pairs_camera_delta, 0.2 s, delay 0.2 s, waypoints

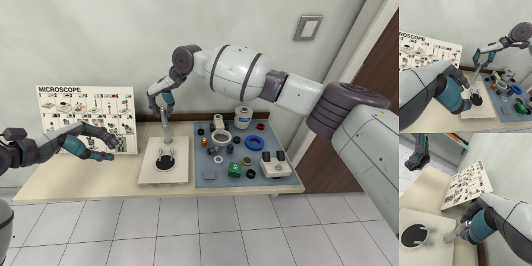R -150 -85 715, 1 74 68, -96 -18 22, 14, tips 20 40 153, 34 75 155, 9 74 154. L -275 50 521, 70 42 58, 20 67 -72, 32, tips 21 -32 153, 33 -84 155, 9 -84 154. Base. Head -3 43. Camera 1351, 0 -73 -68

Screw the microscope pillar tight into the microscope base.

R: position x=-1 y=+0 z=+0 rotation rx=+0.5 ry=+12.8 rz=+12.6 grip=-14 thumb thumb_x=+4 thumb_y=+19 thumb_z=-6 index index_x=-2 index_y=-10 index_z=-3 middle middle_x=-1 middle_y=-6 middle_z=-2 | L: position x=-1 y=+0 z=+0 rotation rx=-0.1 ry=-0.2 rz=+0.5 grip=+1 thumb thumb_x=+0 thumb_y=+0 thumb_z=+0 index index_x=+0 index_y=+0 index_z=+0 middle middle_x=+0 middle_y=+0 middle_z=-1 | base forward=+0 left=+0 turn_left=+0.0 | head pan=+0.3 tilt=+0.0
